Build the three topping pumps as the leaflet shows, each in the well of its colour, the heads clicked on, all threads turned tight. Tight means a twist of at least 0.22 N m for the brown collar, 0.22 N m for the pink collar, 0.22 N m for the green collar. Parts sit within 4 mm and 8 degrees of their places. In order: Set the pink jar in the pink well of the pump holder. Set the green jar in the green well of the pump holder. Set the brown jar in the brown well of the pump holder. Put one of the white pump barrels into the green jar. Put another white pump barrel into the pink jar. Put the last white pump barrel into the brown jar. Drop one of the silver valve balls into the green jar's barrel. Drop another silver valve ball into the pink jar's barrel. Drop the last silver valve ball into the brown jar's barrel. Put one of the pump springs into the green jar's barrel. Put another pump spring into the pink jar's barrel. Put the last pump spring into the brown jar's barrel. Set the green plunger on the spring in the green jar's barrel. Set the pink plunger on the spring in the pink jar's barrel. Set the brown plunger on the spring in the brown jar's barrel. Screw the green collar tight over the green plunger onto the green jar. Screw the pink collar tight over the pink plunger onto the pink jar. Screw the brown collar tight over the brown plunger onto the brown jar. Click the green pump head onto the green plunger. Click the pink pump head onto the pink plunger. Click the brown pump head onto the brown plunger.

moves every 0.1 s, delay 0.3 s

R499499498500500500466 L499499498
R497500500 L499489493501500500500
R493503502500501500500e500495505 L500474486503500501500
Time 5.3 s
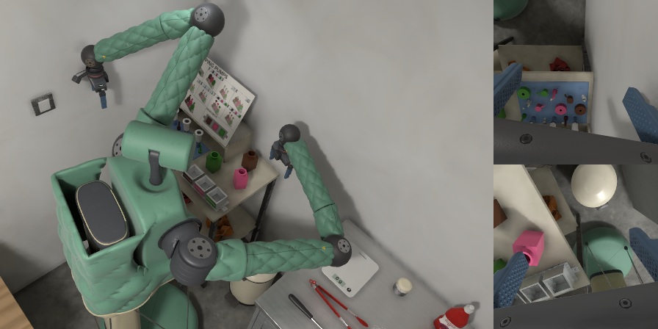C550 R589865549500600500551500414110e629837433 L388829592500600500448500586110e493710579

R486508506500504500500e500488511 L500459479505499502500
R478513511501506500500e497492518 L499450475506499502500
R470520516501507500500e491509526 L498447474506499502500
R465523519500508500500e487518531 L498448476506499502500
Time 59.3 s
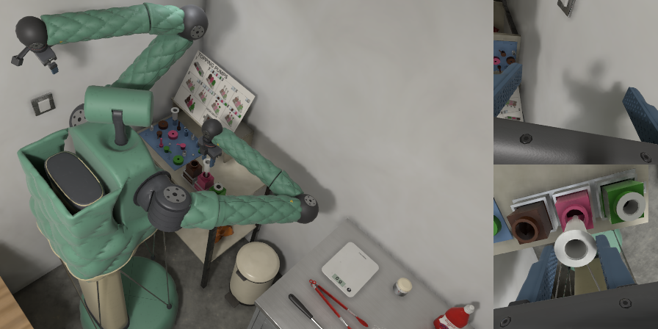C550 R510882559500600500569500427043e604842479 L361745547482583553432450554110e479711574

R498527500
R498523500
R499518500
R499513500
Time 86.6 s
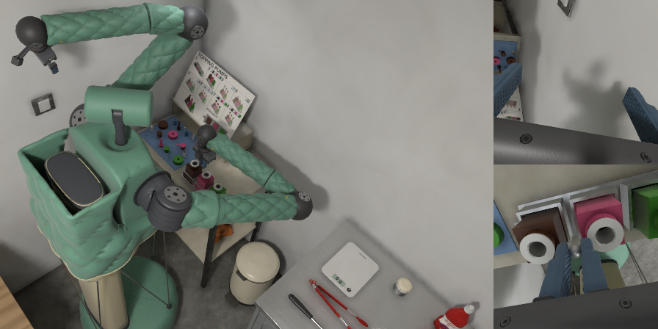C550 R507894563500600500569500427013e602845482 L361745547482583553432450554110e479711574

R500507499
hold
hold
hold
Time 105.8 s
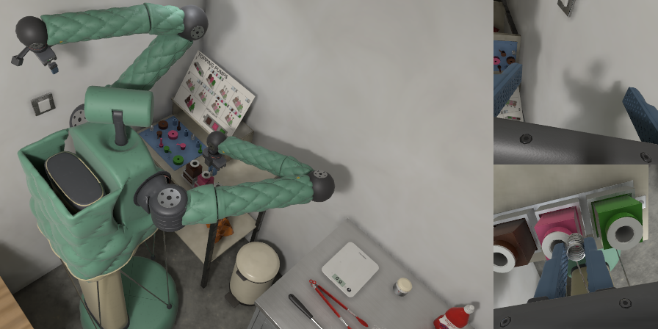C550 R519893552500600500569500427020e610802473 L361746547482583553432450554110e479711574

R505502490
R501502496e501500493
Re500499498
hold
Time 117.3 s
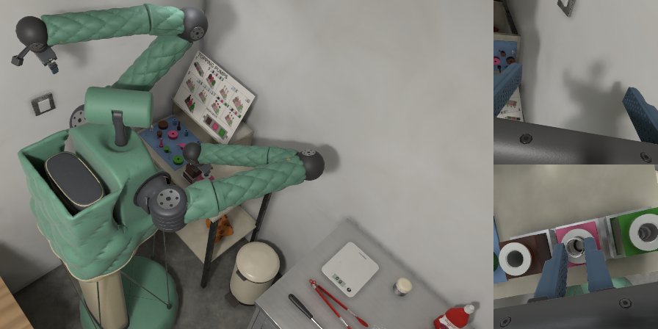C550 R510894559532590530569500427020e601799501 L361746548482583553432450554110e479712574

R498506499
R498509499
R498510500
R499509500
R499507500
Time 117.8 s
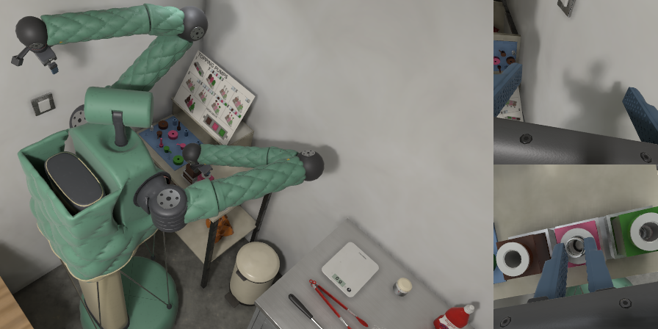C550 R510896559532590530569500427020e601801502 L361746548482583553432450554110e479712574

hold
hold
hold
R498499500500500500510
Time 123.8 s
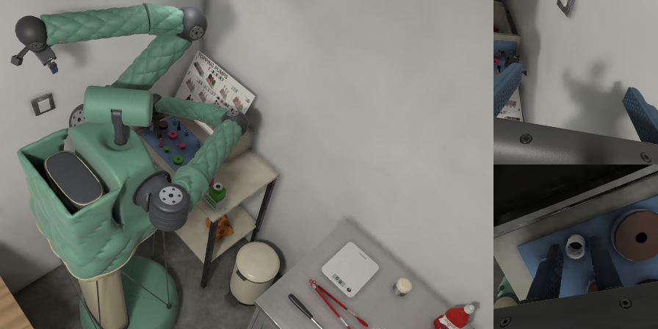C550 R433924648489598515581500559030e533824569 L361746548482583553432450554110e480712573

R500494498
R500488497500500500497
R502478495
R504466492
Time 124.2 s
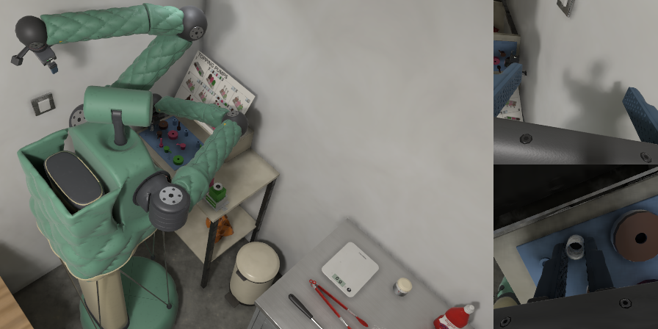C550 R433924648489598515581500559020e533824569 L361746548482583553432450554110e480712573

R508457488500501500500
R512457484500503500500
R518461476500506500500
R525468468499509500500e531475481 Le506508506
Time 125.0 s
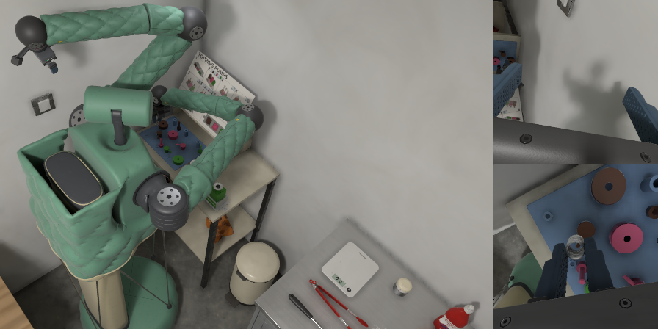C550 R445899634491598516588500548020e550804561 L361746548482583553432450554110e480712573

R537495453499516500500
R536496453499515499500
R537496453499515499500
R537495452500516500500
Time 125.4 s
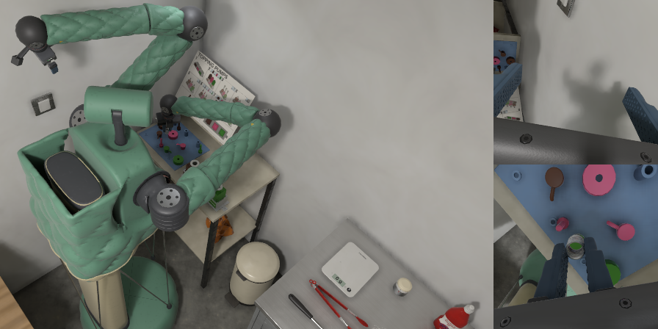C550 R460896616494598517596500528020e566799548 L361746548482583553432450554110e479712573

R537495453500516500500e535493458
R537495453500515500500e532493457
R535495455500514500500e529495457
R532495458500514500500
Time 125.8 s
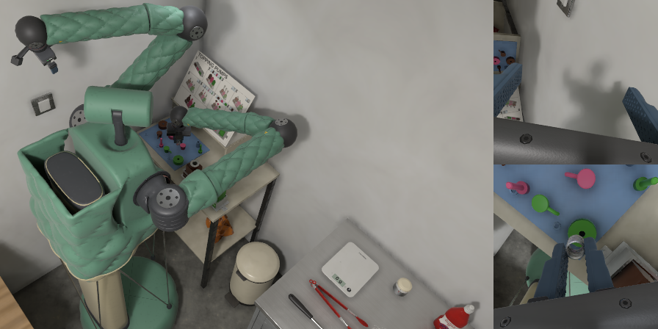C550 R476895597499598518600500506019e581796533 L361746548482583553432450554110e479712573

R529496463500512499500
R523497471500510499500
R515498481500507500500
R508500489
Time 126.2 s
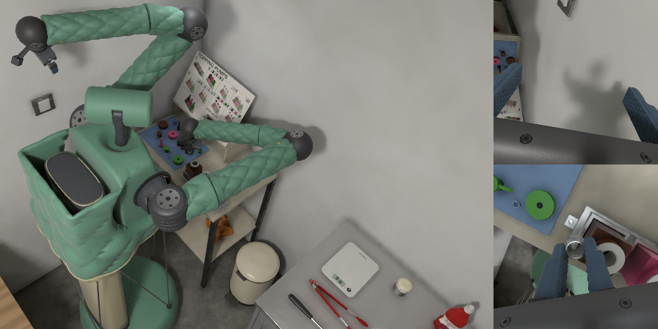C550 R491893580502598519599500487019e592794516 L361746548482583553432450554110e479712573

R502501496500501500500
hold
hold
R499499500
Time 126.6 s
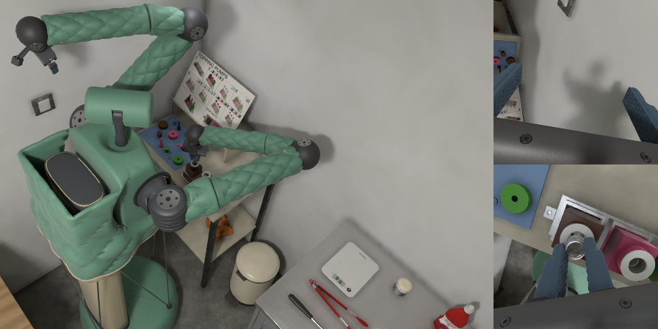C550 R495893574503598519598501480019e596794510 L361746547482583553432450554110e479712574

R499499499
hold
hold
R498499500
hold
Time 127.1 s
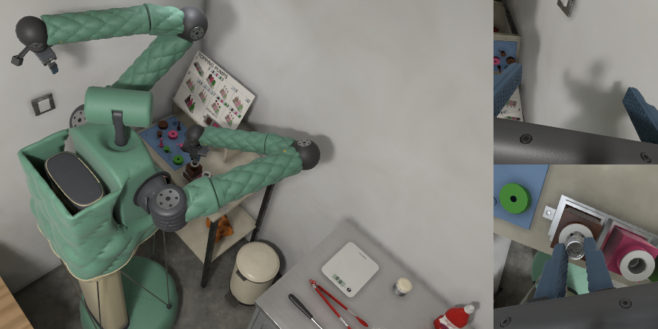C550 R495893574503598519598500480019e596794509 L361746548482583553432450554110e479712573

R498499500
R498499500
hold
R499500500
R499503499
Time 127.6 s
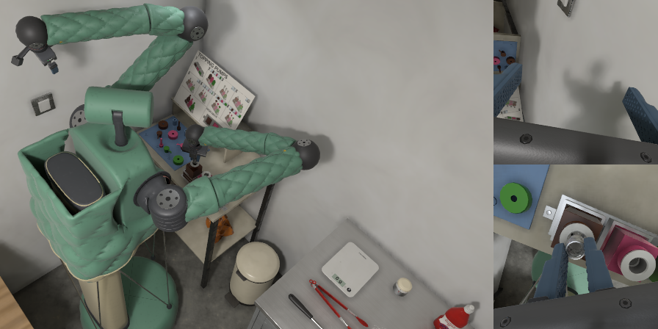C550 R495893575503598519598500480019e596794510 L361746548482583553432450554110e479712573

R499506498
R499509499
R499511499
R499511499
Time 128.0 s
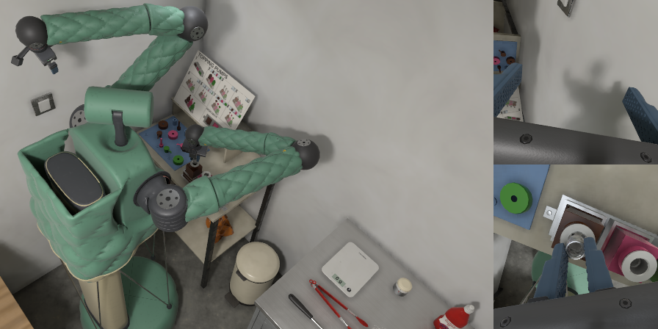C550 R495894575503598519598500480019e596795510 L361746548482583553432450554110e479712574

R499508500
R499504500
hold
hold
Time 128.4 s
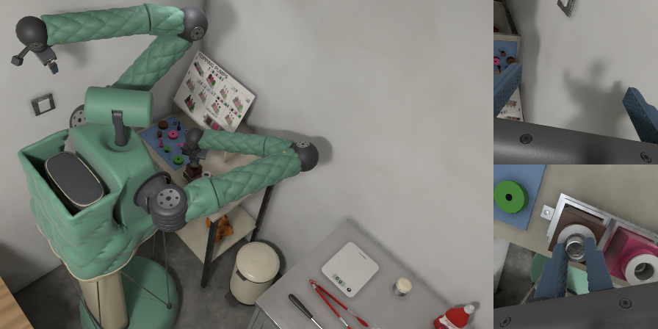C550 R495899574503598519598500480019e596799511 L361746548482583553432450554110e479712574

hold
R499498500500500500510
hold
hold
hold
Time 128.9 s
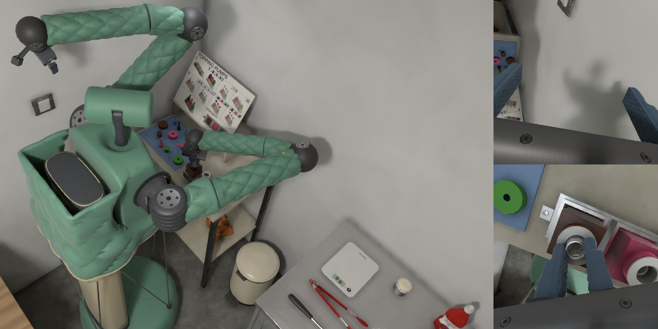C550 R495900574503598519598500480019e596800511 L361746548482583553432450554110e479712573

R499496499
R499491499500501499500
R499490504500503500493e497493502
R500494515500507500500
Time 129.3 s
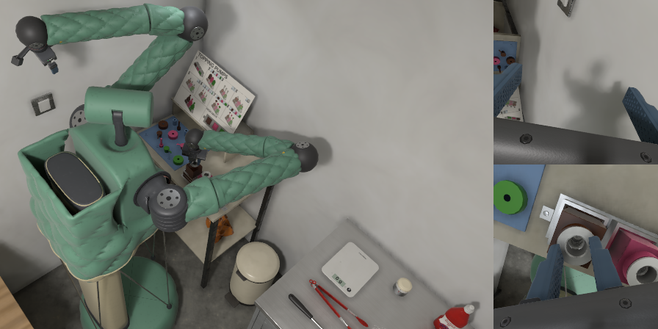C550 R495899574503598519598501480029e596799511 L361746548482583553432450554110e479712574

R502498528499513500500
R503502541499518500500
R504504550499521501500
R504504553499522501500
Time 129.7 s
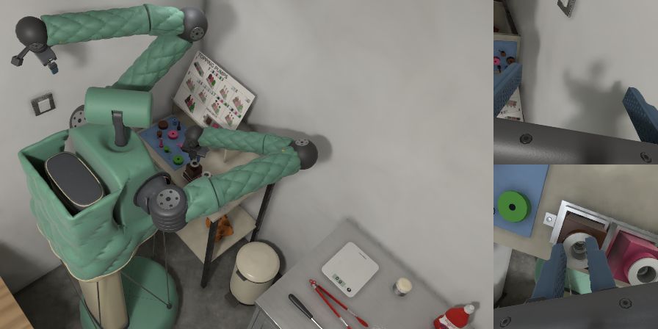C550 R495897580505598518596500471022e594797514 L361746547482583553432450554110e479712574

R504505553500523500500
R503506550501522499500
R504511541501518499500
R504517528501511500500e489516516
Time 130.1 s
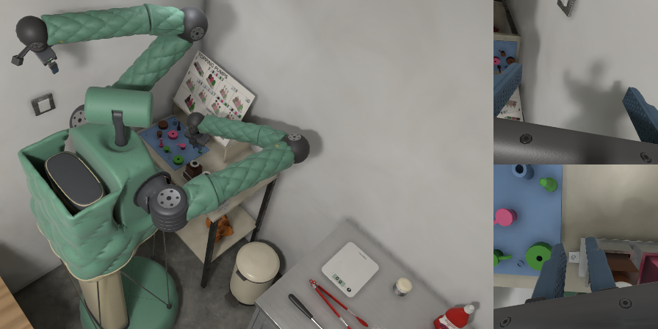C550 R497899602509599514582500442022e587803525 L361746548482583553432450554110e479712573

R504519515501506500500 Le508509507
R503514506
R501510500
hold
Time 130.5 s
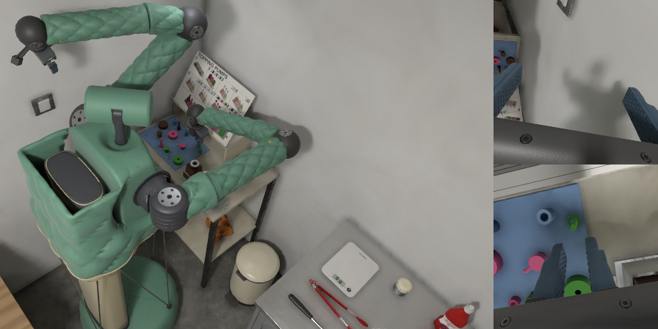C550 R498906615512599512569500428022e582808533 L360745548482583553432450554110e479711573

R499500499500500500500
hold
hold
R501504499
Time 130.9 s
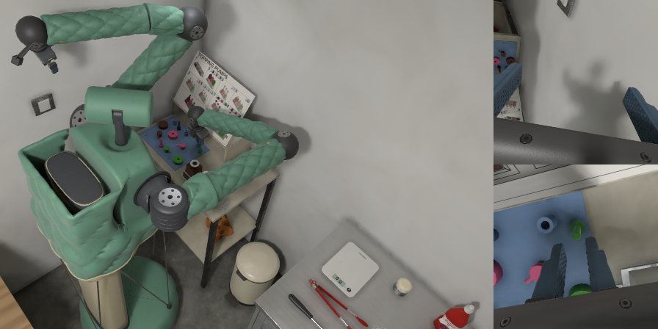C550 R499909616512598512569500427022e581810533 L361746548482583553432450554110e479712574

R502510500
R503516501
R502518502
R502516501
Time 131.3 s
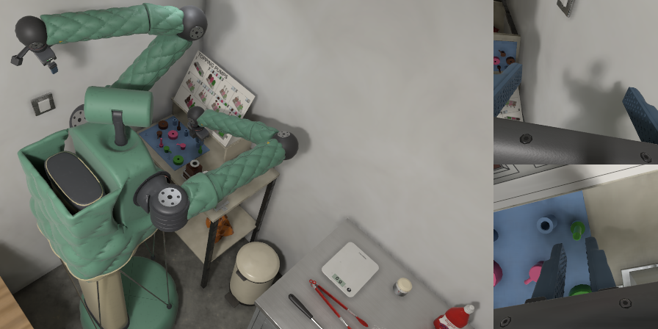C550 R499910616512599512569500427022e581811533 L361746548482583553432450554110e479712574

R501510500
R500504499
hold
hold
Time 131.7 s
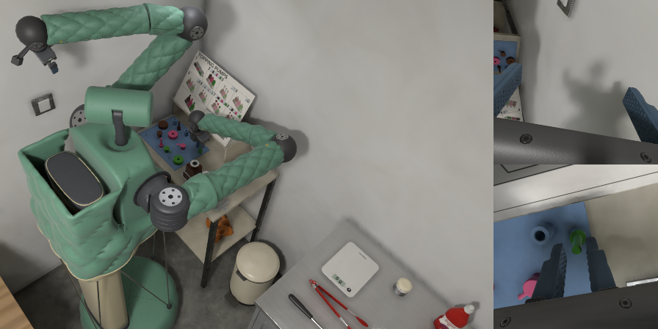C550 R500918617512599512569500427022e581816534 L361746548482583553432450554110e479712574

R500498499500500500486
hold
hold
R499499499500500500497
R499498499e499500501
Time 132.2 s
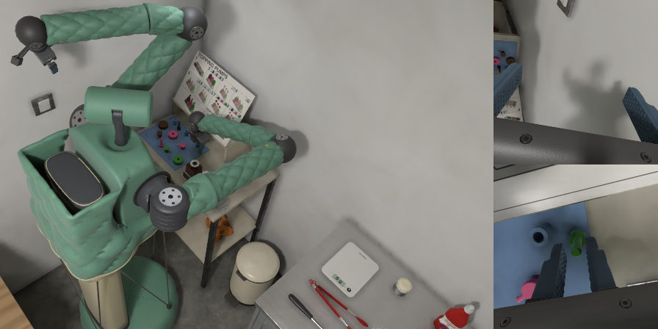C550 R500918617512599512569500427011e581816534 L361746548482583553432450554110e479712574

R498493498e500497500
R498486497e501494499
R496475496e502488498
R496465495e503481497 Le508512506
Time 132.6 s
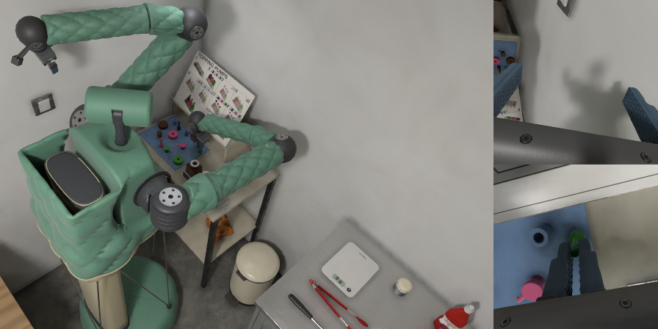C550 R500918617512599512569500427009e581815534 L361746548482583553432450554110e479711574

R496458493
R495456490
R498457484
R502462476
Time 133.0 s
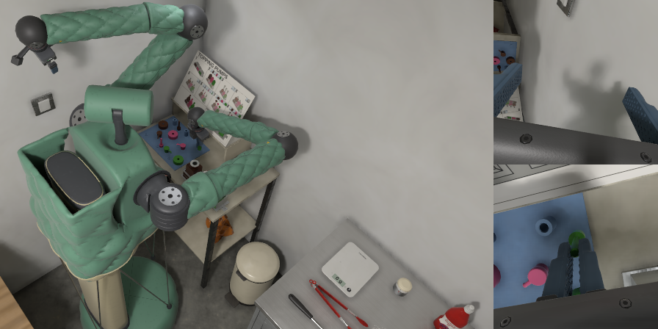C550 R499907616513599512569500427009e582807533 L361746548482583553432450554110e479712574

R508472465
R513478456
R516488450
R518495449e523493458
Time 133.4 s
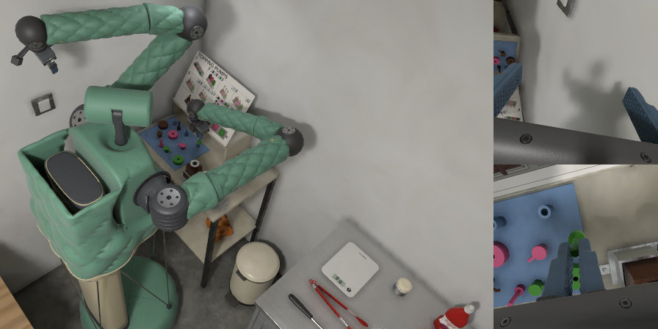C550 R499891608512598512569500427009e587797525 L361746548482583553432450554110e479712574

R519499448
R518499449
R518498448
R518499448
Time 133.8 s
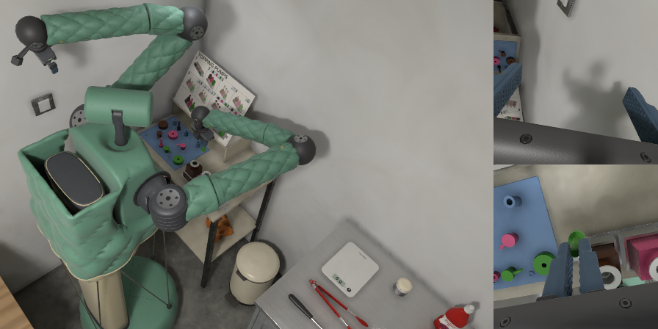C550 R506887588512598512569501428009e596794509 L361746548482583553432450554110e479713574

R518499448e518500447
R518499450e515499447
R516499453e513499448
R514499458e510501451
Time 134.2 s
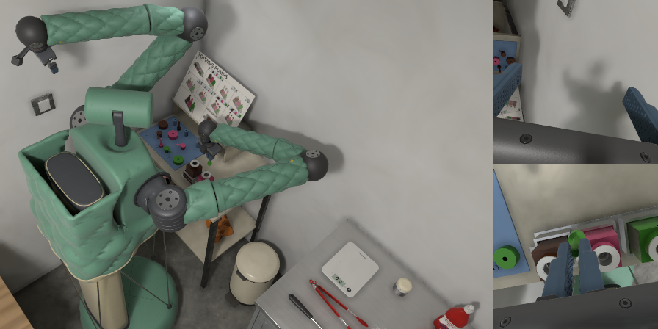C550 R515887567512598512569501428009e605793488 L361746548482583553432450554110e479712574

R511498467e506501460
R509499475e505502466
R505500485e502501480
R501502493e502504489
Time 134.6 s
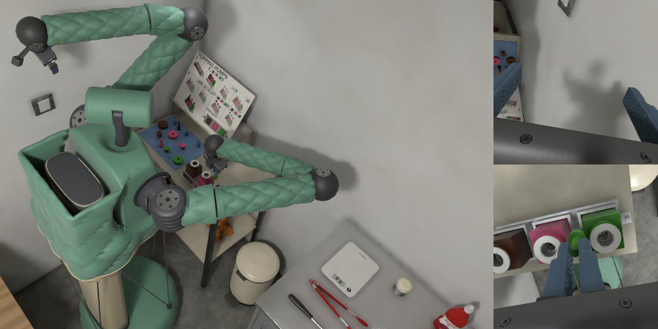C550 R522886549512599512569501428009e610793468 L361746547482583553432450554110e479712574

R499501498e501503496
hold
hold
hold
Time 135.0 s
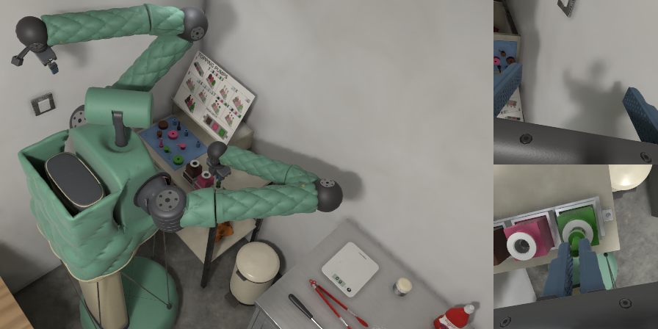C550 R524887543512599512569500428009e610793463 L361746548482583553432450554110e479712574

hold
hold
hold
R499498501
hold
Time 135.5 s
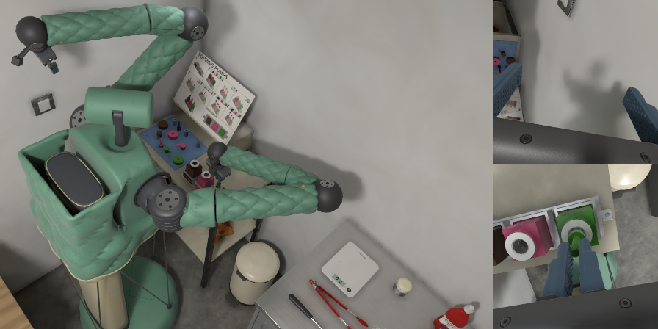C550 R525887543512599512569500427009e610793463 L361745547482583553432450554110e479712574

hold
R498499500
hold
R498501500
R498504500
R498507500
R498509500
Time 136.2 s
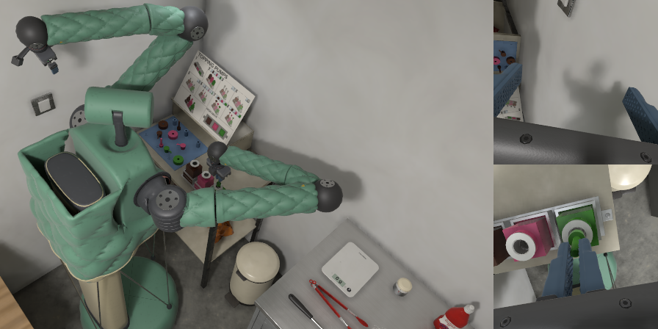C550 R525887543512599512569500427009e610793463 L361746547482583553432450554110e479712574

R498509500
R499506500
R499503501
R499503501
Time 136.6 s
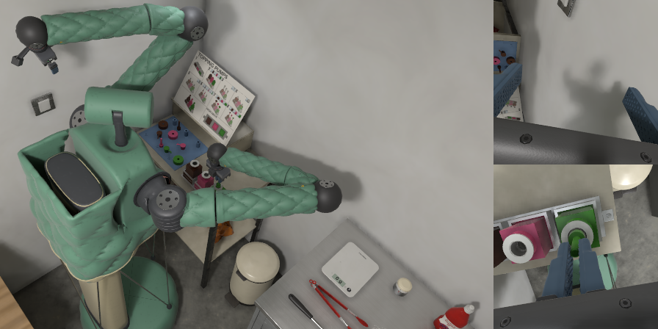C550 R524891543512599512569500427009e611796464 L361746548482583553432450554110e479712574

R499503500
R499503500
R498502500
hold
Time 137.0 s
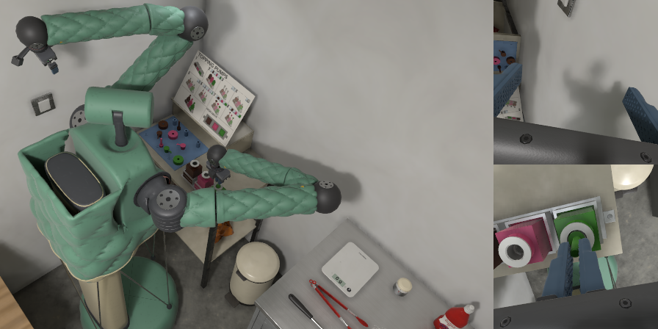C550 R525893543512599512569500427009e611798464 L361746547482583553432450554110e479712574

hold
hold
R499499500500500500510
hold
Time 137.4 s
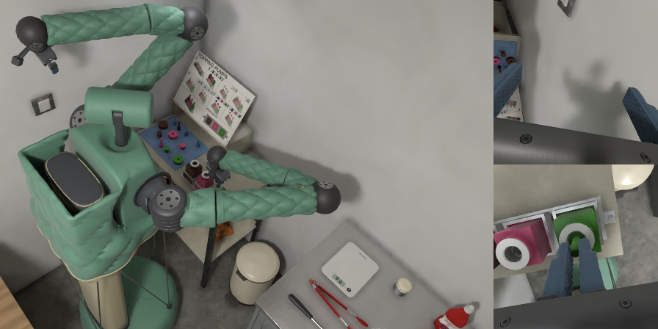C550 R525894543512599512569500427009e611798465 L361746548482583553432450554110e479712574

hold
hold
R498496500
R497490499
R494483500
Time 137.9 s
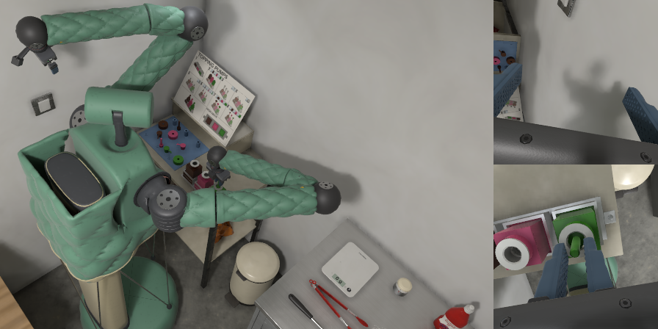C550 R525894543512599512569500427019e611798464 L361746547482583553432450554110e479712574

R490477502e497484506
R483481511500500500504e495486522
R476492522499500501500
R469503533498500501500
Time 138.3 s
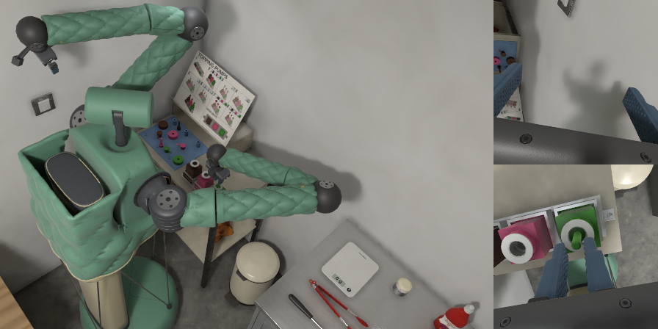C550 R523888543512599512569500428019e610794465 L361745547482583553432450554110e479712574

R465509538498500502500
R463511540498500502500e484513561
R463511539499500502500e481512558
R462511540499500502500e477514558
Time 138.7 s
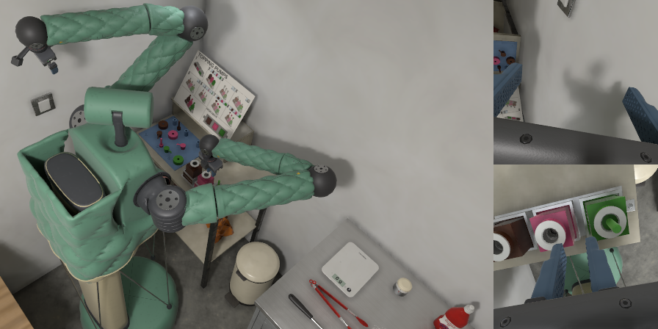C550 R511888555511599510569500427023e606795486 L361746548482583553432450554110e479712574

R462510540499500502500
R463510540499500502500
R464511539499500502500
R464511539499500502500
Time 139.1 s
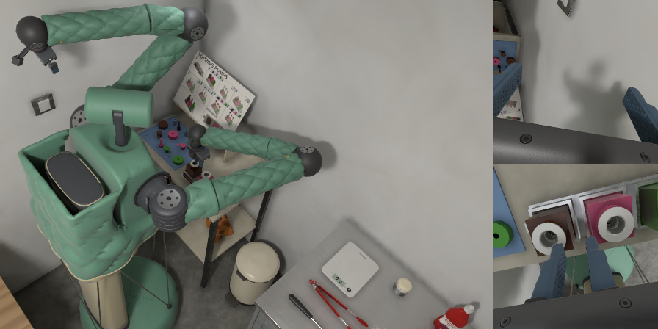C550 R496893571508599507569500427023e596800511 L361746548482583553432450554110e479713574

R464511539499500502500e472514542
R463511539499500502500e470516541
R464510539499500502500e470517537
R464511538499500502500
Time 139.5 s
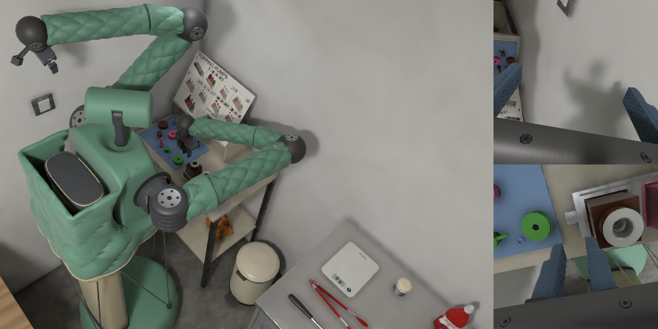C550 R483898586506600505569500427023e587805525 L361746548482583553432450554110e479713574

R464510539499500502500
R464511538499500502500
R467509536
R470508532499500501500
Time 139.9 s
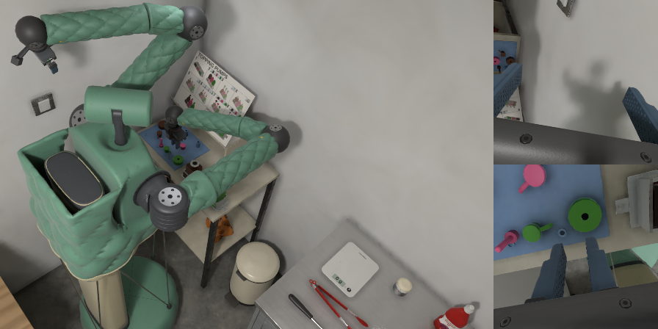C550 R465903604503600502569500427023e569813546 L361746548482583553432450554110e479712574

R475507527499500502500
R483504519
R489502511
R493500505
